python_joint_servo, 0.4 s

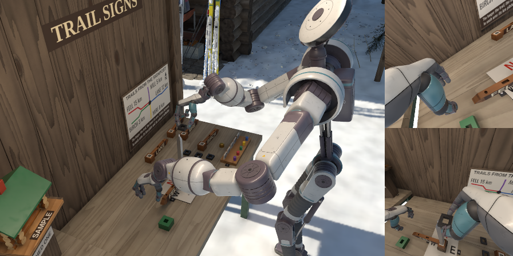R joints 58 4 -54 111 21 -92 78, 595 260 386, -1 50 -87, 100 0 -1, 22, tips 22 26 154, 23 82 155, 9 56 78. L joints 43 78 -53 97 59 -36 29, 628 563 155, 1 0 -100, -100 0 -1, 62, tips 22 -16 153, 29 -98 154, 6 -99 155. Torso joints 552. Base. Camera -112 1559 1347, 38 -74 -56, -90 -43 -3
right.servo_j([1.013, 0.077, -0.937, 1.945, 0.372, -1.599, 1.367])
right.gripper.move(0.022)
right.move_thumb(0.022, 0.026, 0.154)
right.move_index(0.023, 0.082, 0.155)
right.move_middle(0.009, 0.056, 0.078)
left.servo_j([0.742, 1.360, -0.926, 1.688, 1.025, -0.635, 0.498])
left.gripper.move(0.062)
left.move_thumb(0.022, -0.016, 0.153)
left.move_index(0.029, -0.098, 0.154)
left.move_middle(0.006, -0.099, 0.155)
torso.move(0.552)
base.move(0.000, 0.000, 0.000)

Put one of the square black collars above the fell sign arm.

right.servo_j([1.013, 0.059, -0.947, 1.921, 0.354, -1.581, 1.370])
right.gripper.move(0.007)
right.move_thumb(0.023, 0.036, 0.152)
right.move_index(0.024, 0.073, 0.153)
left.servo_j([0.742, 1.359, -0.926, 1.687, 1.027, -0.634, 0.497])
left.move_thumb(0.021, -0.017, 0.153)
